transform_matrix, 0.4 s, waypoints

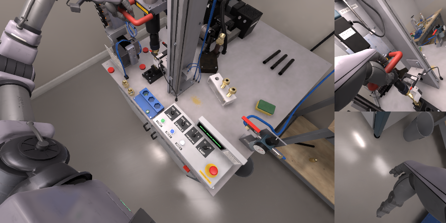R 10 -412 588, -67 -19 -72, 74 -5 -67, 96, tips 15 -12 123, 26 106 124, 5 106 125, -16 106 122, -40 102 103. L 526 504 1263, 31 -25 -92, -68 62 -40, 0, tips 17 -49 121, 22 -60 123, 5 -39 120, -12 -46 60, -27 -39 53. Base. Head 40 68. Camera 205 37 1636, 29 24 -93, 64 -77 0
right matrix: -0.093 0.736 -0.670 0.010 0.980 -0.052 -0.193 -0.412 -0.177 -0.675 -0.716 0.588; gripper: 0.096; thumb: 0.015 -0.012 0.123; index: 0.026 0.106 0.124; middle: 0.005 0.106 0.125; ring: -0.016 0.106 0.122; little: -0.040 0.102 0.103
left matrix: -0.669 -0.677 0.308 0.526 -0.743 0.621 -0.249 0.504 -0.023 -0.395 -0.918 1.263; gripper: 0.000; thumb: 0.017 -0.049 0.121; index: 0.022 -0.060 0.123; middle: 0.005 -0.039 0.120; ring: -0.012 -0.046 0.060; little: -0.027 -0.039 0.053
base: 0.000 0.000 0.000
head: 0.693 1.189

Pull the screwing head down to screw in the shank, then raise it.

right matrix: -0.094 0.735 -0.672 0.007 0.980 -0.052 -0.194 -0.414 -0.178 -0.676 -0.715 0.589; index: 0.026 0.105 0.124
left matrix: -0.666 -0.682 0.302 0.524 -0.746 0.607 -0.273 0.503 0.003 -0.407 -0.913 1.237; thumb: 0.020 -0.076 0.105; index: 0.021 -0.048 0.119; middle: 0.005 -0.031 0.114; ring: -0.012 -0.044 0.059; little: -0.027 -0.039 0.052
head: 0.690 1.189
